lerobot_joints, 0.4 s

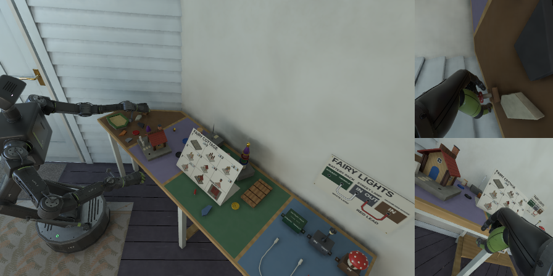R joints 62 57 -88 93 -2 -18 86, 604 -243 840, 44 19 -88, 84 25 48, 10, tips 15 29 125, 16 64 125, 6 43 74, -10 40 66, -21 40 59. L joints 48 27 -29 54 -3 -52 -6, 683 459 834, 11 71 -70, -99 15 -1, 21, tips 15 -22 124, 15 -72 125, 6 -43 75, -10 -40 66, -22 -39 60. Torso joints 398. Base. Camera 684 -1172 2102, 24 67 -70, 96 -26 7
{"right_j1.pos": 62.0, "right_j2.pos": 56.9, "right_j3.pos": -88.3, "right_j4.pos": 92.5, "right_j5.pos": -2.2, "right_j6.pos": -17.9, "right_j7.pos": 86.0, "right_grip.pos": 10, "right_thumb_x.pos": 15.3, "right_thumb_y.pos": 29.3, "right_thumb_z.pos": 124.7, "right_index_x.pos": 15.5, "right_index_y.pos": 64.3, "right_index_z.pos": 125.0, "right_middle_x.pos": 6.5, "right_middle_y.pos": 43.4, "right_middle_z.pos": 74.2, "right_ring_x.pos": -9.9, "right_ring_y.pos": 40.0, "right_ring_z.pos": 65.7, "right_little_x.pos": -21.1, "right_little_y.pos": 39.6, "right_little_z.pos": 59.1, "left_j1.pos": 47.7, "left_j2.pos": 27.4, "left_j3.pos": -28.6, "left_j4.pos": 54.3, "left_j5.pos": -3.1, "left_j6.pos": -52.0, "left_j7.pos": -6.4, "left_grip.pos": 22, "left_thumb_x.pos": 14.9, "left_thumb_y.pos": -21.7, "left_thumb_z.pos": 124.3, "left_index_x.pos": 15.1, "left_index_y.pos": -71.9, "left_index_z.pos": 125.4, "left_middle_x.pos": 6.4, "left_middle_y.pos": -43.5, "left_middle_z.pos": 74.5, "left_ring_x.pos": -9.8, "left_ring_y.pos": -40.1, "left_ring_z.pos": 66.1, "left_little_x.pos": -21.6, "left_little_y.pos": -39.0, "left_little_z.pos": 59.7, "t1.pos": 398.2, "forward.pos": 0.0, "left.pos": 0.0, "turn_left.pos": 0.0}

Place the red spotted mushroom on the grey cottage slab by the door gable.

{"right_j1.pos": 62.0, "right_j2.pos": 57.0, "right_j3.pos": -88.3, "right_j4.pos": 92.5, "right_j5.pos": -2.2, "right_j6.pos": -17.9, "right_j7.pos": 86.0, "right_grip.pos": 10, "right_thumb_x.pos": 15.4, "right_thumb_y.pos": 29.3, "right_thumb_z.pos": 124.7, "right_index_x.pos": 15.4, "right_index_y.pos": 64.7, "right_index_z.pos": 125.1, "right_middle_x.pos": 6.4, "right_middle_y.pos": 43.5, "right_middle_z.pos": 73.6, "right_ring_x.pos": -10.0, "right_ring_y.pos": 40.5, "right_ring_z.pos": 65.5, "right_little_x.pos": -20.8, "right_little_y.pos": 39.6, "right_little_z.pos": 59.2, "left_j1.pos": 47.7, "left_j2.pos": 27.4, "left_j3.pos": -28.6, "left_j4.pos": 54.3, "left_j5.pos": -3.0, "left_j6.pos": -51.9, "left_j7.pos": -6.4, "left_grip.pos": 3, "left_thumb_x.pos": 14.9, "left_thumb_y.pos": -31.9, "left_thumb_z.pos": 123.9, "left_index_x.pos": 15.1, "left_index_y.pos": -62.6, "left_index_z.pos": 125.0, "left_middle_x.pos": 6.3, "left_middle_y.pos": -43.5, "left_middle_z.pos": 74.6, "left_ring_x.pos": -9.6, "left_ring_y.pos": -40.1, "left_ring_z.pos": 65.9, "left_little_x.pos": -21.3, "left_little_y.pos": -39.0, "left_little_z.pos": 59.1, "t1.pos": 398.2, "forward.pos": 0.2, "left.pos": -0.1, "turn_left.pos": 0.0}
